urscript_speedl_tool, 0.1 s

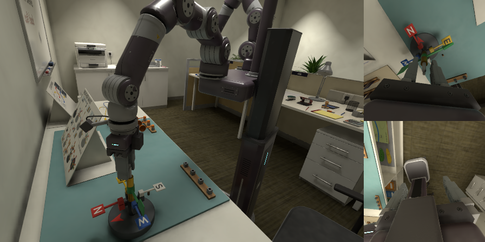R 187 184 1248, 0 100 0, 65 0 76, 94. L -132 333 412, 0 100 -1, 13 1 99, 33. Base. Camera 528, 2 39 92, 100 -6 0

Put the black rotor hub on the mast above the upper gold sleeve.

speedl(in_tool([0.000, 0.000, 0.000, 0.00, 0.00, 0.00]), a=5) # right
rq_move(0) # right
speedl(in_tool([0.049, 0.063, -0.200, 0.14, 0.33, 0.08]), a=5) # left
rq_move(166) # left
set_base([0.000, 0.000, 0.00])
